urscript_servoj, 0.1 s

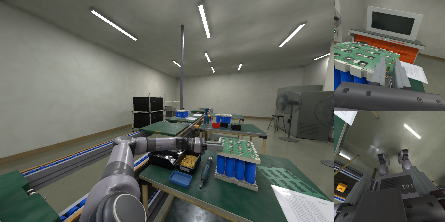R joints 159 -10 -126 53 -11 106 -130, 341 20 359, 0 0 -100, 0 -100 0, 94. L joints 53 95 -63 81 15 46 -104, 500 524 169, 85 -53 2, -53 -85 0, 20. Torso joints 240. Camera 86 88 408, 30 95 -11, 95 -30 0
servoj([2.7818, -0.1678, -2.2076, 0.9331, -0.1989, 1.8532, -2.2681]) # right
rq_move(0) # right
servoj([0.9280, 1.6522, -1.0988, 1.4168, 0.2536, 0.7999, -1.8083]) # left
rq_move(202) # left
set_torso([0.240])

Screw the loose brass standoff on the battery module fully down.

servoj([0.9309, 1.6561, -1.0812, 1.4193, 0.2208, 0.7941, -1.7699]) # left
